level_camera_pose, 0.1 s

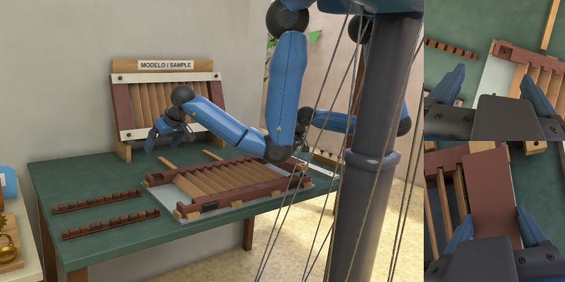R 318 477 1380, -25 88 40, 84 0 54, 70. L -154 376 1125, -34 85 40, 76 0 65, 94. Base. Camera 558, 2 30 96, 100 -5 0
R580619595475588540584500554070 L462594531466585540576500565094 B500500500

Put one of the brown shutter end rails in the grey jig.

R579621595474588540584500554060
